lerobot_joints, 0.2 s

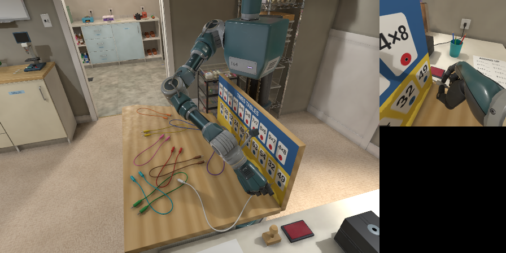R joints 60 -1 -98 75 -95 31 -163, 362 316 78, -49 27 -83, 48 88 0, 0, tips 19 35 106, 19 56 108, 7 45 62, -10 43 56, -22 41 51. Torso joints 766. Base. Camera 906 508 689, -58 -60 -55, -70 71 -4
{"j1.pos": 60.0, "j2.pos": -1.4, "j3.pos": -97.5, "j4.pos": 74.9, "j5.pos": -94.7, "j6.pos": 31.5, "j7.pos": -163.2, "grip.pos": 0, "thumb_x.pos": 19.0, "thumb_y.pos": 35.3, "thumb_z.pos": 106.4, "index_x.pos": 19.4, "index_y.pos": 56.2, "index_z.pos": 107.9, "middle_x.pos": 6.6, "middle_y.pos": 45.1, "middle_z.pos": 62.3, "ring_x.pos": -10.0, "ring_y.pos": 43.1, "ring_z.pos": 56.0, "little_x.pos": -21.9, "little_y.pos": 41.4, "little_z.pos": 50.6, "t1.pos": 765.7, "forward.pos": 0.0, "left.pos": 0.0, "turn_left.pos": 0.0}

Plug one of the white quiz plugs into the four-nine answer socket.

{"j1.pos": 60.1, "j2.pos": -1.5, "j3.pos": -97.5, "j4.pos": 74.9, "j5.pos": -94.9, "j6.pos": 31.5, "j7.pos": -163.0, "grip.pos": 0, "thumb_x.pos": 19.8, "thumb_y.pos": 38.4, "thumb_z.pos": 104.4, "index_x.pos": 19.4, "index_y.pos": 52.2, "index_z.pos": 104.9, "middle_x.pos": 6.6, "middle_y.pos": 44.4, "middle_z.pos": 62.8, "ring_x.pos": -10.2, "ring_y.pos": 43.3, "ring_z.pos": 55.9, "little_x.pos": -21.9, "little_y.pos": 41.4, "little_z.pos": 51.6, "t1.pos": 765.7, "forward.pos": 0.0, "left.pos": 0.1, "turn_left.pos": 0.0}
